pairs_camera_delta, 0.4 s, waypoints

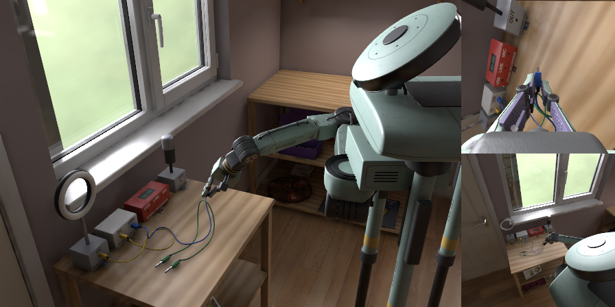R -74 132 1464, -50 58 64, 85 47 23, 11. Base. Camera 1664, -3 -88 -47

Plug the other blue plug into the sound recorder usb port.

position x=-65 y=+13 z=-8 rotation rx=-9.7 ry=-34.4 rz=+5.6 grip=-11 | base forward=+0 left=+0 turn_left=+0.0
